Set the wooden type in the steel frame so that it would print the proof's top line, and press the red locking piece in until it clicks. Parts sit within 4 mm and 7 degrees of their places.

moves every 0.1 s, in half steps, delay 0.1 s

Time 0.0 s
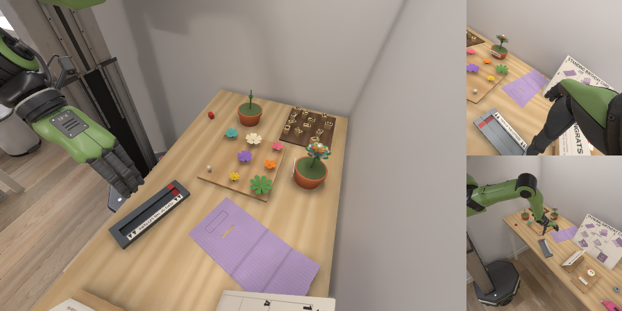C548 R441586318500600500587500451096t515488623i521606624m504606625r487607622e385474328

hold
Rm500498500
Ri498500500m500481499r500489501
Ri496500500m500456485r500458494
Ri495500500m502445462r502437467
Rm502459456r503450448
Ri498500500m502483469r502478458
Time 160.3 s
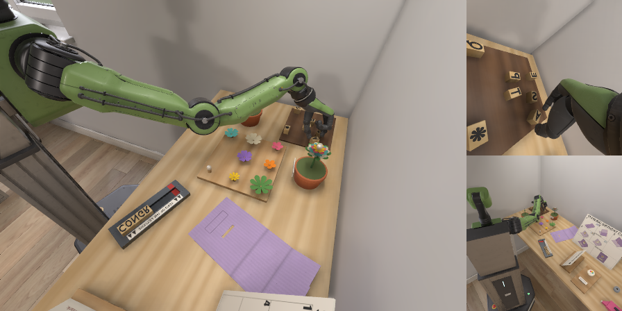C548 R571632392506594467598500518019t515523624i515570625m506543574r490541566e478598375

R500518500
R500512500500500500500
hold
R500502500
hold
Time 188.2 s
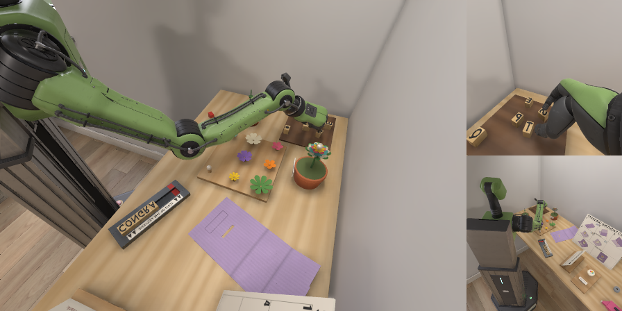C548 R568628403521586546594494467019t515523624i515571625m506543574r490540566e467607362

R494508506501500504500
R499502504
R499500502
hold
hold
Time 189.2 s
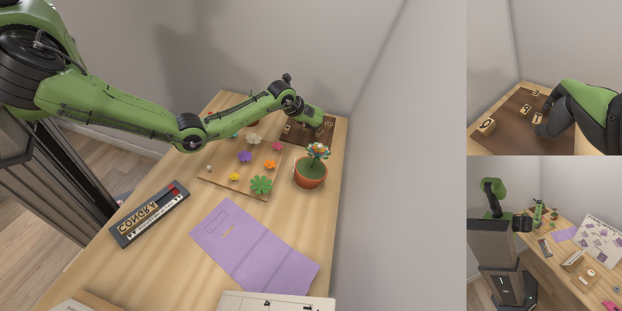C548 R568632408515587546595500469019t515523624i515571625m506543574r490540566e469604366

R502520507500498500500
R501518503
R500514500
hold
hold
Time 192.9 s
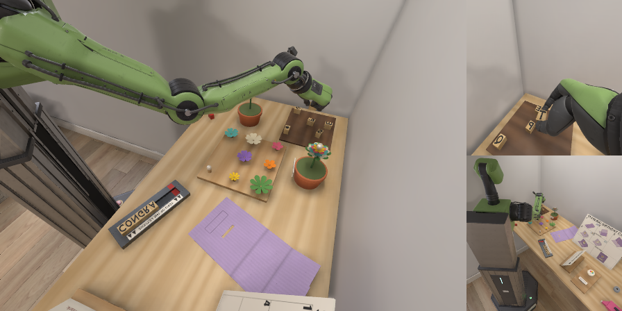C548 R568612409515587546595500470011t515529624i515566625m507544564r490542557e469580367

R500496500
B498500500
B490500499
B478500495
B466501488
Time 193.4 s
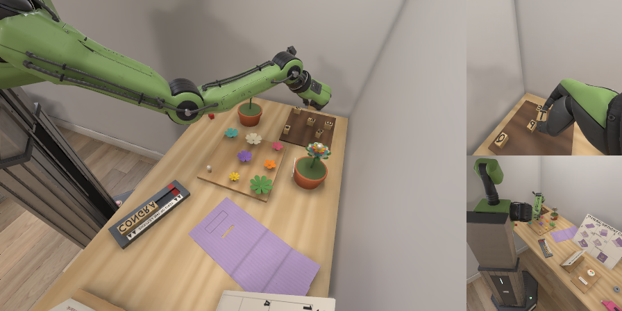C548 R567613411514587547596500471011t514529624i515566625m507544564r490542557e468580367

B456502481
B448502480
Rt502507499 B441503482
B437503483
B435503485
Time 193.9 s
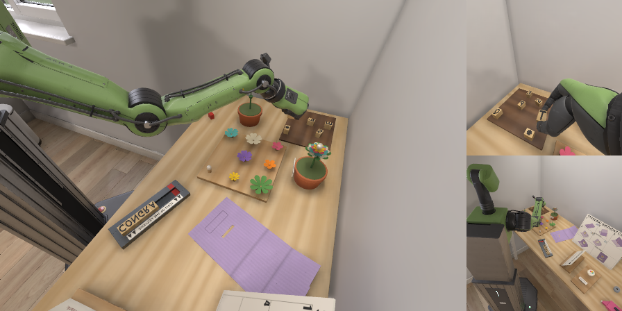C548 R542612393515587546595500468011t514529624i515566625m507544564r490542557e438580351

B436503487
B440503489
B446503492
B454503495
B464503497
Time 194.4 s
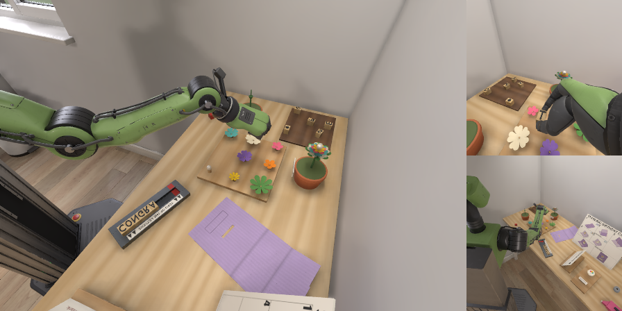C548 R512612372518587546593500464011t515529625i515566625m507544564r490542557e409581335

B476502500
B488502504
B497502509
B500502518
B500502525
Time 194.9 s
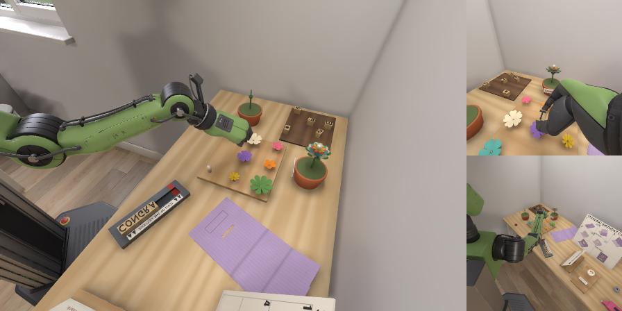C548 R504612370518587546594500465011t515529625i515566625m507544564r490542557e402581334

R497498501 B500502523
hold
R501500498
hold
hold
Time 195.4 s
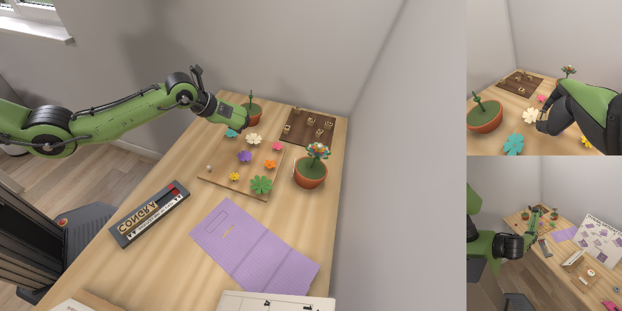C548 R503612382515587546595500470011t515529625i515566625m507544564r490542557e403580339

Rt500507498
hold
hold
hold
R496504482502506501500 B500500500
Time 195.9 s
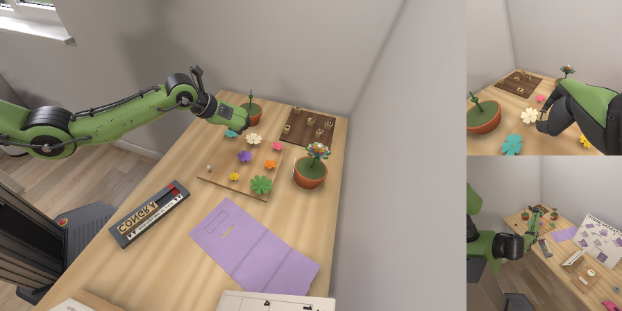C548 R503612381515587546595500470011t514529624i515566625m507544564r490542557e403580339

R489510464504510499500
R483514452504514499500
R481514447506516500500
R476516447504516499500
R473516450504514499500
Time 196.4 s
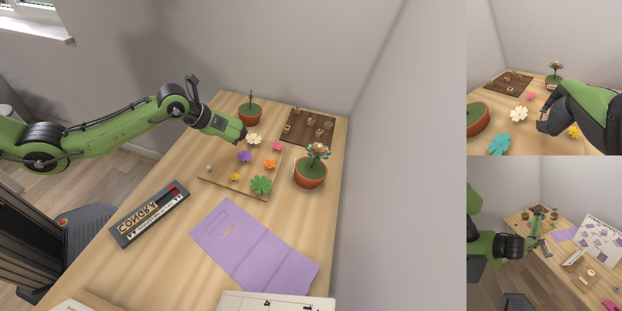C548 R500614371520586548592501460011t514529624i515566625m507544564r490542557e399587332

R472516452504512499500
R469516455504512501500
R465516456501512503500
R461516454501512503500
R453518454501512503500
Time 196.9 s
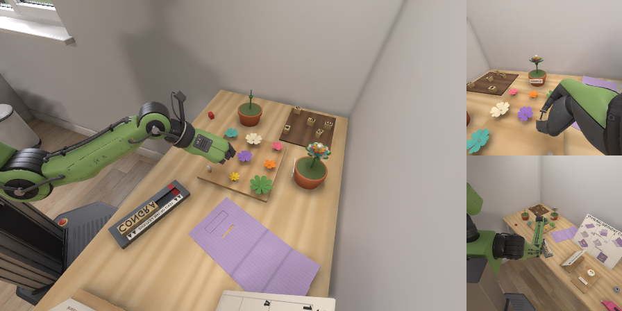C548 R491619357526584548586503449011t514529624i515566625m507544564r490542557e388598320

R448518454503512503500
R446516455501512503500
R443516457501512503500
R442514460501510503500
R442512465501510504500
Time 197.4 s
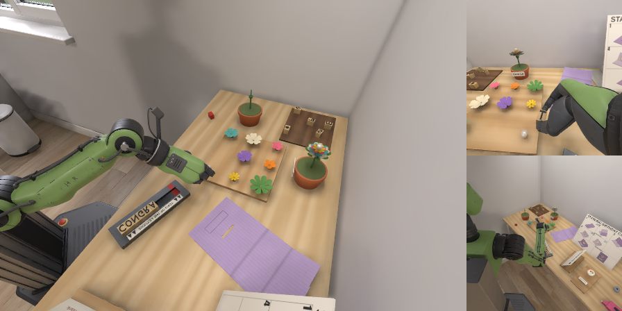C548 R476624345529584546579506439011t514529624i515566625m507544564r490542557e375604307

R444510467501508504500
R444510472501508504500
R442512471500508506500
R438512472498508506500t500506499i502492498
R437510474498506506500
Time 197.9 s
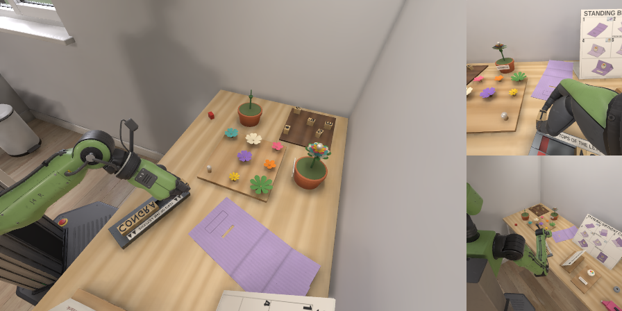C548 R460627336529585544574509433011t514529624i515566625m507544564r490542557e364606295

R441510475498506506500
R450510480500506506500
R460506486498504506500
R477504494499502504500
R492502499t501508498i500493498
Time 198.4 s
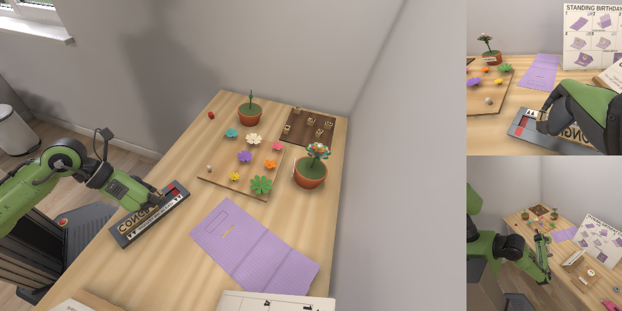C548 R447629330528587542570512430011t514529625i516565625m507544564r490542557e356606288

hold
hold
hold
hold
hold
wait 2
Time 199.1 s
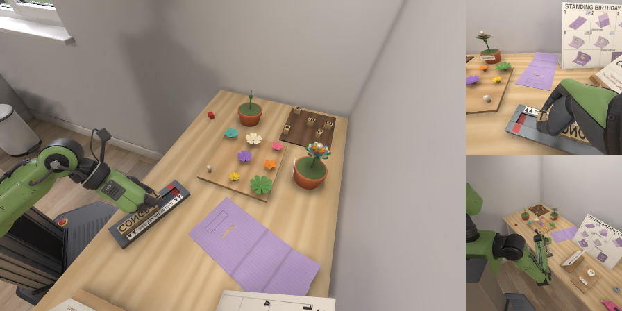C548 R446629330527587542570512429011t514529624i515566625m507544564r490542557e356606288

R502502505
R504506508501500503500
R502512505
R500514500
R499514497
R499514497
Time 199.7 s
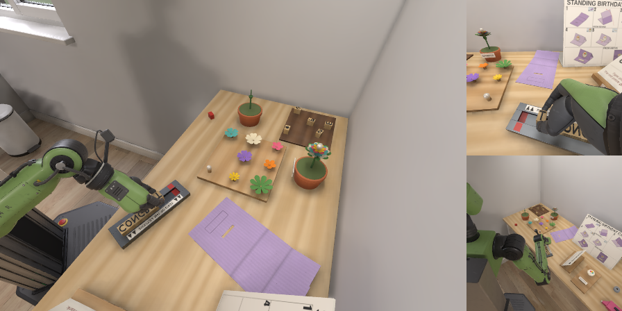C548 R447632331526587542570513430011t514529624i515566625m507544564r490542557e355606289

R499514497502500501500t502507498
R500510500
R503506499500500500500
R503504497
hold
